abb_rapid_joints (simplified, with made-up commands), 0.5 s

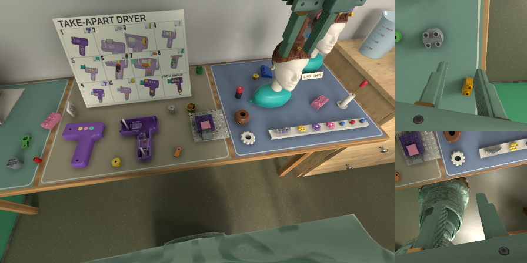R joints 133 52 -103 110 154 -119 97, 438 -243 351, 0 0 -100, 2 -100 0, 39. L joints 87 84 -94 86 115 -87 -77, 417 565 93, 0 0 -100, -97 26 0, 34. Torso joints 284. Base. Head -9 57. Camera 157 -10 545, 53 -8 -84, -15 -99 0
T_ROB_R: MoveAbsJ [133.4,51.7,-102.8,110.4,154.4,-118.8,96.7], v10, fine, tool0;
T_ROB_R: g_MoveTo 38.5;
T_ROB_L: MoveAbsJ [86.7,83.9,-94.1,86.4,115.2,-86.7,-77.2], v10, fine, tool0;
T_ROB_L: g_MoveTo 33.8;
Set_torso [283.7];
Set_base [0.0,0.0,0.0];
Set_head [-8.6,57.3];

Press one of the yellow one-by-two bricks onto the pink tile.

T_ROB_R: MoveAbsJ [133.4,51.8,-102.8,110.4,154.5,-118.8,96.7], v10, fine, tool0;
T_ROB_L: MoveAbsJ [80.1,80.5,-93.8,66.7,119.3,-80.0,-99.1], v200, fine, tool0;
Set_base [-0.1,-0.1,0.0];
